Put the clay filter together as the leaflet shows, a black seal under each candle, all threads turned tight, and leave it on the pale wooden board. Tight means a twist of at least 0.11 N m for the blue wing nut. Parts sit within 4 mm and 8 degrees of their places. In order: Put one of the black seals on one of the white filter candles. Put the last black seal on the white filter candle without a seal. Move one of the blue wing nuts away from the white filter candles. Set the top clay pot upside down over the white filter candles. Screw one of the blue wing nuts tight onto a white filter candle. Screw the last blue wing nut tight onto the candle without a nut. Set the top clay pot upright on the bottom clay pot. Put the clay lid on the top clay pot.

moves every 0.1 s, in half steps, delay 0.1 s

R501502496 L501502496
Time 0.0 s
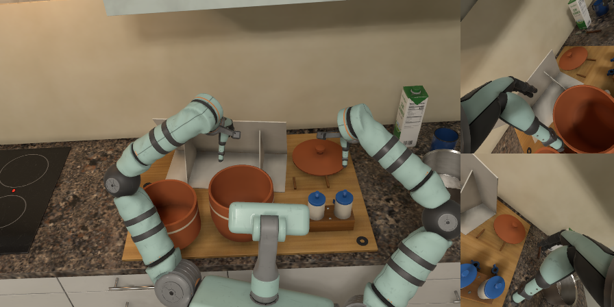C541 R563706482500600500527500596081t513490603i518589604m503590605e603700412 L482693479500600500473500404081t513510603i518411604m503410605e416695452

R501498496 L501498496
R501488494e492484497 L501488492e503484492
R501478490502500500500e493470491 L501478490502500500500e500468484
R500468488e491460489 L500468488e498458484
R499462492e489454492 L499462490e500454486
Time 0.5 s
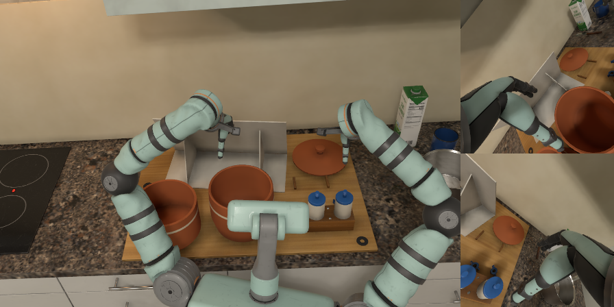C541 R563701481500600501527499596081t513490603i518589604m503590605e602694410 L482688478500600500473501404081t513510603i518411604m503410605e415689448

R501456496e485448492 L501456494e502448484
R502452498e483446490 L502452498e506446483
R502456498502500500500e485448492 L502454500e506450487
R502460498e487452492 L500458498502500500500e504452488
R502464498e489454494 L502464498e501454490
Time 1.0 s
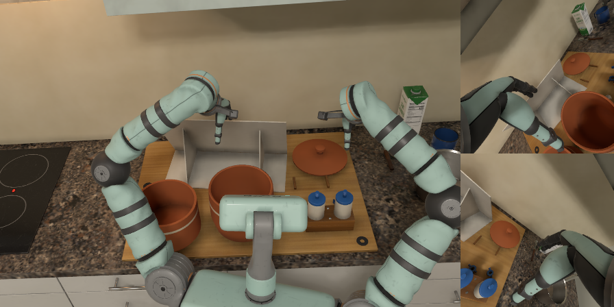C541 R563686480500600501527499596081t513490603i518589604m503590605e598680406 L481673478500600501473501404081t513510603i518411604m503410605e415675442

R500462498e487452494 L502462498e503452490
R501460496e485450494 L501460496e504452488
R503464496e487454494 L501462496e503456490
R503468496e488458496 L502466498e505458495
R502464498e486456498 L502464498e505456493
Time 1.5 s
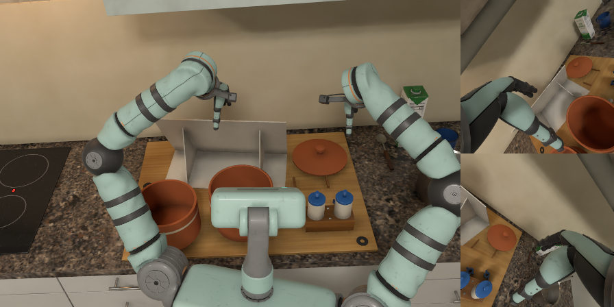C541 R562676480500600501527499596081t513490603i518589604m503590605e596667403 L481663478500600501473501404081t513510603i518411604m503410605e415662439

R502464498e486456498 L502464498e505456493
R502464498e486456498 L502464498e505456493
R502466498e486456498 L500464498e505456493
R501464496500500500500e486456498 L502464498e507458495
R502464498e486458500 L502462498e509458495
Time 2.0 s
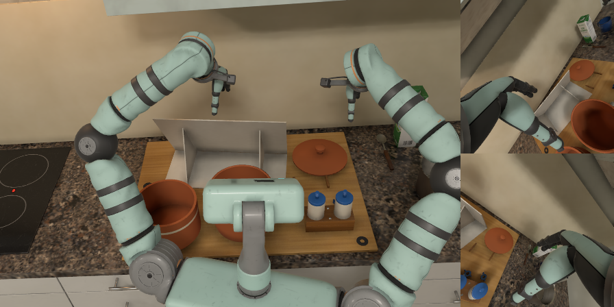C541 R563665481500600501527499596081t513490603i518589604m503590605e594655401 L481653478500600501473501404081t513510603i518411604m503410605e415650436

R502464498e486458500 L502462498e507458495
R502466498e486458500 L502464498e507458495
R502466498e486458498 L502466498500500500500e507458495
R502466498500500500500e488460500 L502466498e506460497
R502464498e486458502 L502464498e508458497
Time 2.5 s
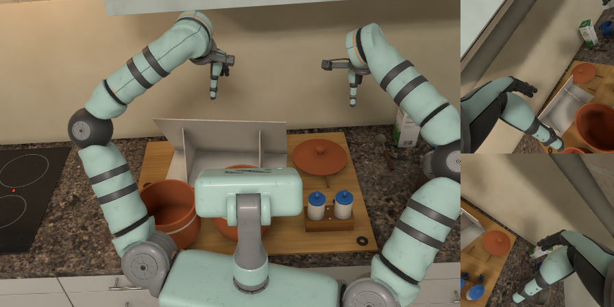C541 R563655481500600501527499596081t513490603i518589604m503590605e591643399 L482642479500600501473501404081t513510603i518411604m503410605e415638434

R502464498e486458500 L502464498e508458497
R502468498e488460500 L500466498500500500500e506460497
R502470498e490462501 L502468498e506462499
R502476498500500500500e494464501 L502474498e504464501
R502484498e496470501 L502484498e502472502
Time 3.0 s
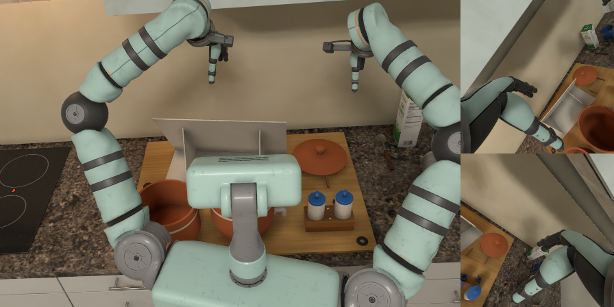C541 R563645482500600500527500596081t513490603i518589604m503590605e590632399 L482632479500600500473500404081t513510603i518411604m503410605e416628433

Re496484503 L502494500498500500500e504484503
Le508496503
hold
hold
hold
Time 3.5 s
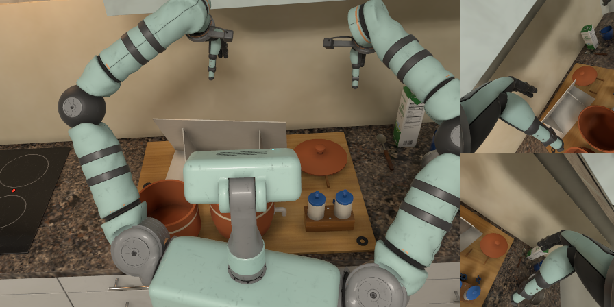C541 R563645482500600500527500596081t513490603i518589604m503590605e590631398 L482632480500600499473499404081t513510603i518411604m503410605e415626434

hold
R504510486500498500500
R509526477500496500500
R517550462500494502500
R521568448500492502500
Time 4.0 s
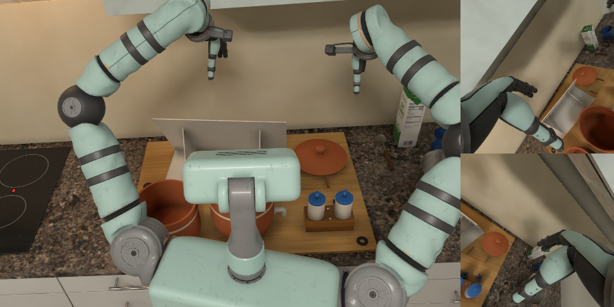C541 R565653477500600500523500597081t513490603i518589604m503590605e596633395 L482632480500600499473499404081t513510603i518411604m503410605e415626434

R524578441500490500500
R525582437500488500500
R523582436498488502500
R523582436498488502500
R522584438498486500500
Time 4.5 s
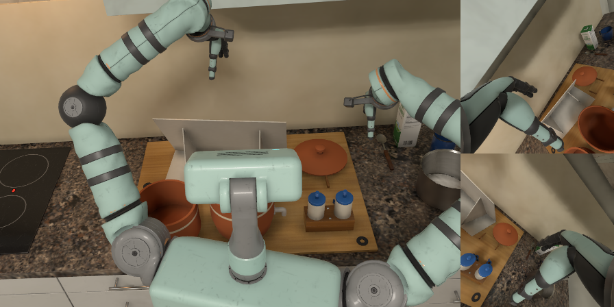C541 R571676460500600501512499599081t513490603i518589604m503590605e613644380 L482631479500600499473499404081t513510603i518411604m503410605e415626434

R524582441498486500500
R523574449500488500500
R520564456500490500500
R514544470498494502500
R506522485
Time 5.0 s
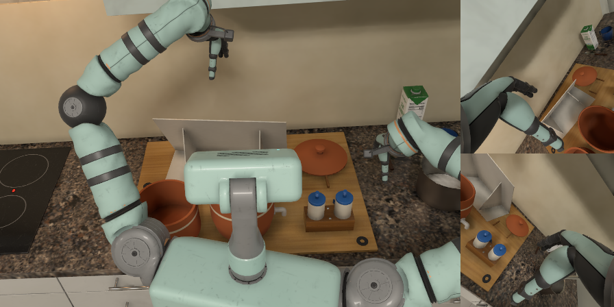C541 R577692449499600500503500600081t513490603i518589604m503590605e621654366 L482631479500600499473500404081t513510603i518411604m503410605e415626434

R501508494
hold
R498502498
hold
hold
hold
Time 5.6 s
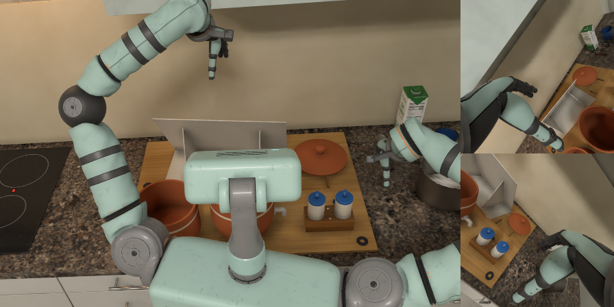C541 R576693448499600500503500600081t513490603i518589604m503590605e621654365 L482631480500600499473499404081t513510603i518411604m503410605e415626434

hold
R501502496
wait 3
R497502496500500502500
R489504494499502508500
R477506493495504520500
R465506489494506531500
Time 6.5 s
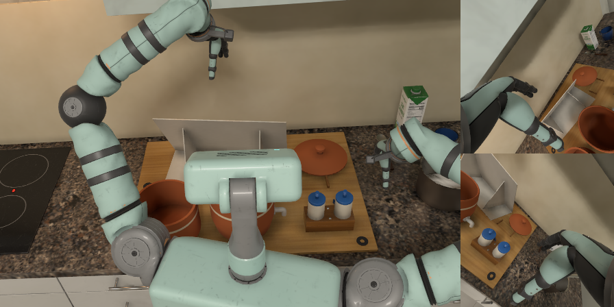C541 R574693448495600499504501600081t513490603i518589604m503590605e622655365 L482631480500600499473500404081t513510603i518411604m503410605e415626434

R453504488490510541500e498496500
R444500484487516551500
R434494483482520560500
R430486482476524569500
R427474484471530579500
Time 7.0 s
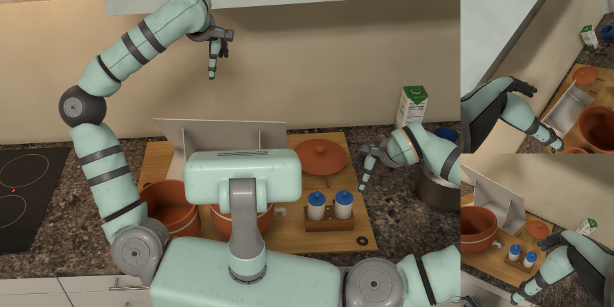C541 R555691444443581490515522596081t513490603i518589604m503590605e622656365 L482631480500600499473500404081t513510603i518411604m503410605e416626434

R429462488464536586500e502506502
R436450495455540593500e502504502
R447440505446544598500e502504502
R464432515440550603500e504510501
R484430528431554606500e504512501
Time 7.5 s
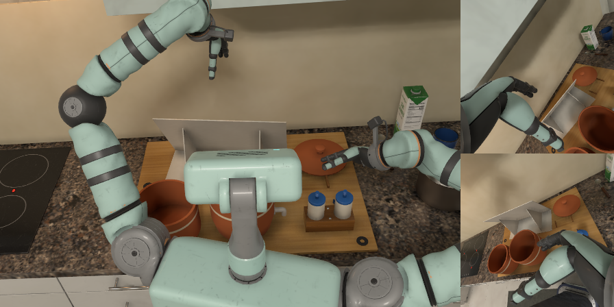C541 R539676444401512501509569572081t513490603i518589604m503590605e623658365 L482631480500600499473500404081t513510603i518411604m503410605e415626434

R509434542423556609500
R531442555418558614500
R552454564414560617500
R570472564411562619500
R581492559411562621500
